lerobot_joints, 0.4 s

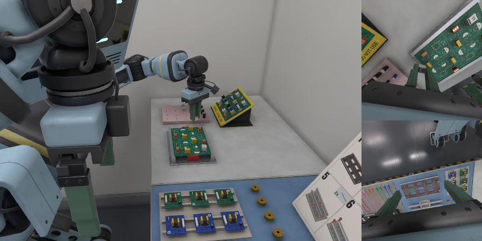R joints 48 128 29 102 141 -114 30, 317 -385 348, 0 0 -100, 0 100 0, 110. L joints 136 54 -87 97 -83 100 -9, 546 312 84, 1 0 -100, -80 -60 -1, 18. Torso joints 255. Base. Camera 392 -643 570, 9 88 -47, 100 -10 1
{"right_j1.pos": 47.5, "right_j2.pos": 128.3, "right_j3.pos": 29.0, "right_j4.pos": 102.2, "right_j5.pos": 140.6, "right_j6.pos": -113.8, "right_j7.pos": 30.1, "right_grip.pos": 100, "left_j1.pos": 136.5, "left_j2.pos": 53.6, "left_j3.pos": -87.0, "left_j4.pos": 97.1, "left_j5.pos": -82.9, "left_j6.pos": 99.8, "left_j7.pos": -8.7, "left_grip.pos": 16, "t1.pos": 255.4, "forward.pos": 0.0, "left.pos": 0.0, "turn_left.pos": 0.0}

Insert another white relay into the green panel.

{"right_j1.pos": 47.5, "right_j2.pos": 128.2, "right_j3.pos": 29.0, "right_j4.pos": 102.2, "right_j5.pos": 140.7, "right_j6.pos": -113.8, "right_j7.pos": 30.1, "right_grip.pos": 100, "left_j1.pos": 135.2, "left_j2.pos": 47.8, "left_j3.pos": -87.3, "left_j4.pos": 96.8, "left_j5.pos": -83.2, "left_j6.pos": 98.0, "left_j7.pos": 35.5, "left_grip.pos": 9, "t1.pos": 255.0, "forward.pos": -0.1, "left.pos": 0.0, "turn_left.pos": 0.0}
